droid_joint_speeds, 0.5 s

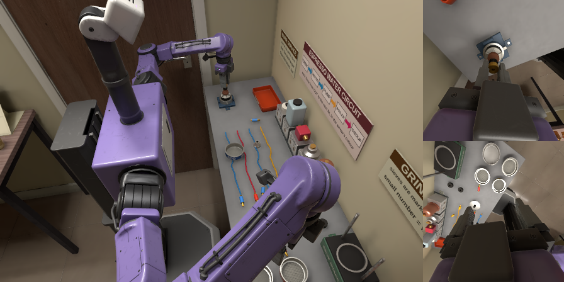R joints 159 75 49 109 -10 -144 138, 400 -381 322, 0 0 -100, -77 -64 0, 94. L joints 118 101 67 114 -53 -119 17, 380 489 121, 0 0 -100, -59 -81 0, 23. Torso joints 723. Base. Camera 259 -596 888, 1 68 -73, 99 -11 -9

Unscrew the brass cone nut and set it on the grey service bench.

[0.00, 0.00, 0.00, 0.00, 0.00, 0.00, 0.00, 0.00, -0.17, -0.01, 0.16, 0.01, 0.01, 0.03, 2.08, 0.83, 0.000, 0.000, 0.000, 0.000]
